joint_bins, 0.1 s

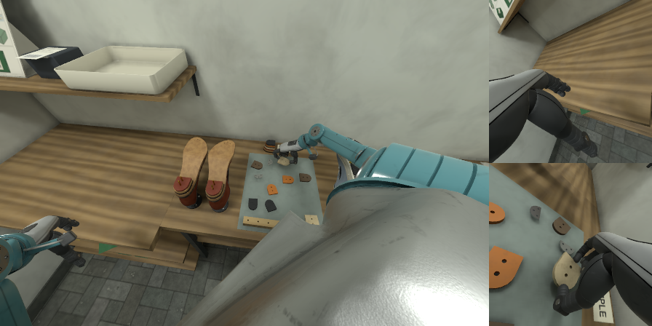R joints -8 55 10 72 91 -52 -60, 370 -555 25, 0 0 -100, 92 40 0, 31, tips 16 15 109, 16 77 108, 6 45 63. L joints 25 9 -15 120 4 -101 17, 482 183 187, 0 0 -100, -100 0 0, 96, tips 15 12 123, 21 -106 124, 4 -106 125. Torso joints 357. Base. Head -42 49. Camera 109 -52 628, 48 -44 -76, -67 -74 0

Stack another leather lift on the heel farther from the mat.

116 131 133 146 122 133 148 42 128 128 128 128 128 128 128 128 128 128 128 128 128 128 128 128 255 128 128 128 128 128 128 128 128 128 128 128 128 128 128 128
